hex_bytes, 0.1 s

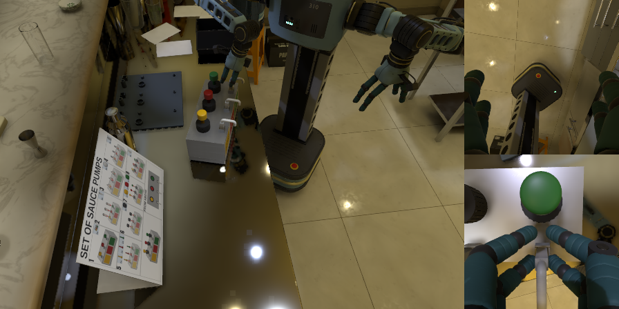R -20 811 977, -31 95 3, 17 2 99, 8, tips 18 -12 131, 19 12 131, -19 13 131, -19 -13 131. L 441 663 711, 0 100 1, -96 0 -27, 112, tips 19 66 131, 19 -66 131, -19 -66 131, -19 66 131. Base. Camera 1000, 0 80 60, 100 0 0

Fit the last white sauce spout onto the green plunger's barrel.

7FF7FF80B800800800EDE800800800800800800800800800800800800800800800800800800000800800800800800800800800800800800800800800800
